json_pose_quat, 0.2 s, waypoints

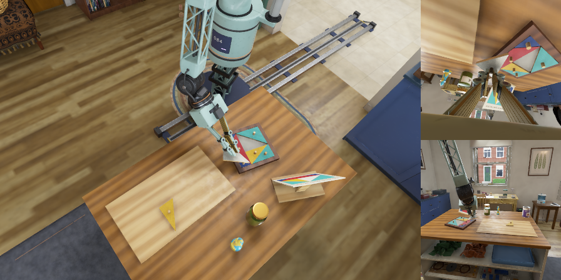R 739 404 105, 11 72 -69, -99 14 -2, 9. Base. Camera 1285 527 1099, -46 -20 -86, -52 85 9
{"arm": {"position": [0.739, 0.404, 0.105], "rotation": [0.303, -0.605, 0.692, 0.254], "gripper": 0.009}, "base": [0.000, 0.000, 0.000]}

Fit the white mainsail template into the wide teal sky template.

{"arm": {"position": [0.703, 0.414, 0.105], "rotation": [0.278, -0.663, 0.634, 0.286], "gripper": 0.007}}
